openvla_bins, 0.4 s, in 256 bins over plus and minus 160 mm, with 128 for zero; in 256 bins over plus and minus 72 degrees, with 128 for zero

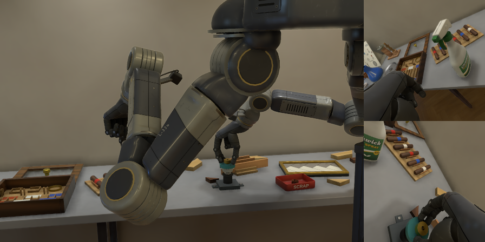R 147 124 1374, 4 98 20, -75 -10 66, 27, tips 15 26 124, 24 68 126, 6 67 125, -10 40 60, -22 40 55. L -128 63 1051, 3 98 20, 60 14 -79, 31, tips 15 -15 124, 15 -78 125, 7 -44 74, -10 -40 66, -21 -39 60. Base. Camera 487, -3 -98 -20

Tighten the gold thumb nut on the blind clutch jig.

128 128 128 126 59 114 71 128 128 128 128 128 128 128 128 128 128 129 130 128 128 129 128 128 128 128 128 128 82 128 128 128 128 128 128 128 128 128 128 128 128 128 128 128 128 128 128
